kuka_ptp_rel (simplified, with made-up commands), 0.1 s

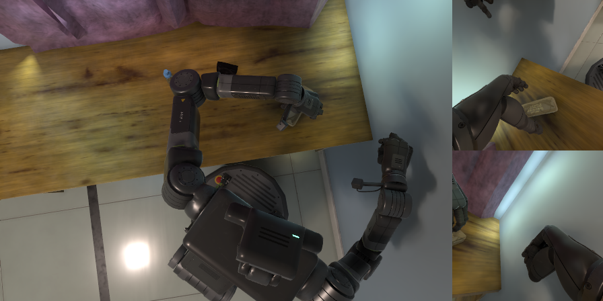R joints 23 26 -8 133 32 -80 11, 470 -171 273, 43 17 -89, 82 33 46, 0, tips 21 44 80, 18 46 124, 6 44 75, -10 40 66, -22 39 59. L joints 58 36 -58 109 66 -79 -9, 432 85 161, 2 17 -98, -35 92 16, 91, tips 15 6 124, 21 -100 125, 4 -100 125, -13 -100 122, -28 -100 105. Torso joints 313. Base. Camera 92 129 1313, 7 7 -100, 59 -81 -1

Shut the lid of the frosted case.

END
